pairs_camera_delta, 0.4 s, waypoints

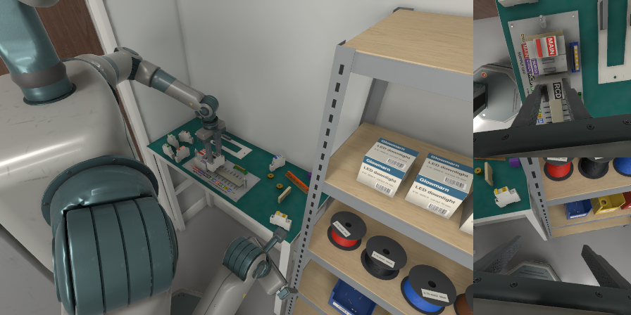R 117 322 767, 39 44 81, 51 63 -58, 128. L -99 -5 1223, 5 75 66, 66 -52 54, 43. Base. Camera 883, -5 -75 -66

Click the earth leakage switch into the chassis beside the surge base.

R: position x=+0 y=+0 z=+0 rotation rx=+0.1 ry=+0.0 rz=+0.0 | L: position x=-6 y=+9 z=+14 grip=-12 | base forward=+0 left=+0 turn_left=+0.0
